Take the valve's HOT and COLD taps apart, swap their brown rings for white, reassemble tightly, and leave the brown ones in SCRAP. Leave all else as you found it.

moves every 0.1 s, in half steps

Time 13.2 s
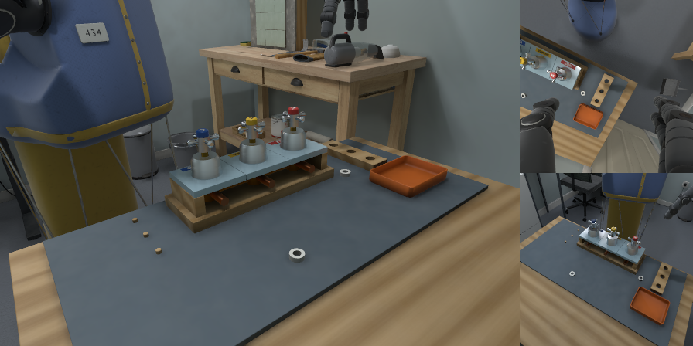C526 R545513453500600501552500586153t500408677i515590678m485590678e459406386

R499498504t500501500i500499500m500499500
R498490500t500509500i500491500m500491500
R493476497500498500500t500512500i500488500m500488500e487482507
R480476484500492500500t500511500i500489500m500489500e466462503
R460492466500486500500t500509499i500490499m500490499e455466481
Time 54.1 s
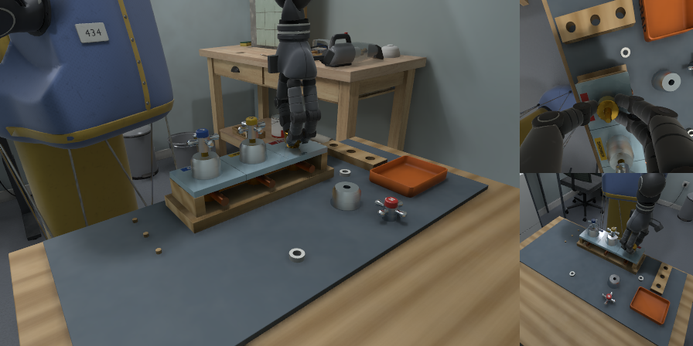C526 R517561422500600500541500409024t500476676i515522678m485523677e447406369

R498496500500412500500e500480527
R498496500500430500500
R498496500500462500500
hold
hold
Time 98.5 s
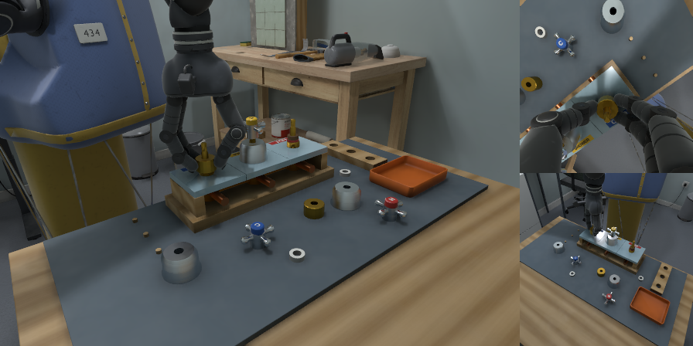C526 R476561391500600500400500501024t500475676i515521678m485522678e407432321

R502496508502400500500e497492503
R502496508502400500500e496494501
R500496508500400500500e496498499
R499496506500400498500e494498501
R499496506502400500500
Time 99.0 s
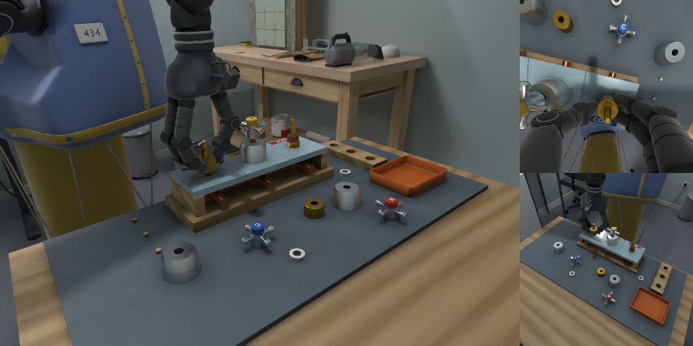C526 R476561391500600500438500422024t500476676i515521678m485522678e407430322

R499496506502400500500e494496499
R499496506500400500500
R499496506500400500500e498494502
R499496504500400500500
R499496504502400500500e492496500
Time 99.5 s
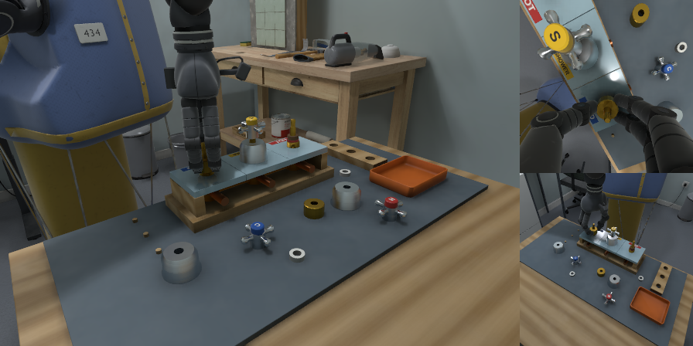C526 R476561392500600500522500403024t500476676i515521678m485522678e407428323

R499496504500408500500
R499496504500418500500
R498496502500444500500t500521492i500481493
R500496502500474500500
hold
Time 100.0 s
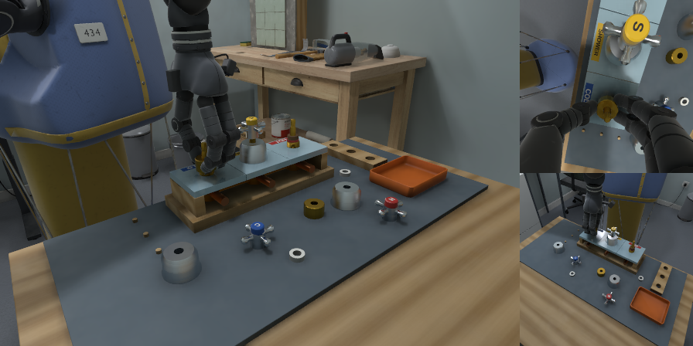C526 R476561392500600500573500432024t500475676i515521678m485522678e406427323

hold
Rt500515494i500487495m500487495
Rt500505499i500496499m500496499
Rt500499500i500501500m500501500
R499498504t500498500i500502500m500502500
R499498504t500497500i500503500m500504500e496498501
Rt500497500i500504500m500504500
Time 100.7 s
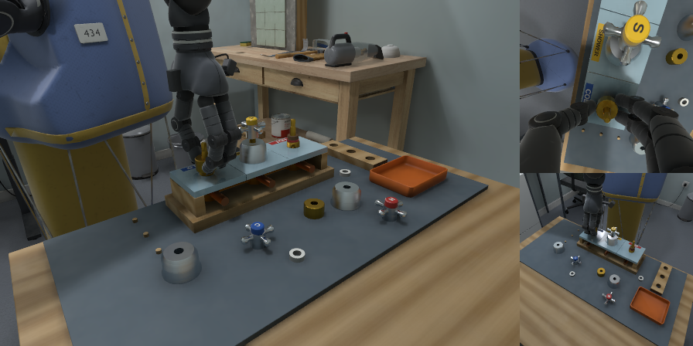C526 R476561392500600500573500432031t500472676i515524678m485525678e406426324

hold
Rt500500499i500503500m500502500
R498498502500506500500t500500499i500503500m500502500
R498494502500530500500t500499500
R501492504500560500500t500499501i500502500
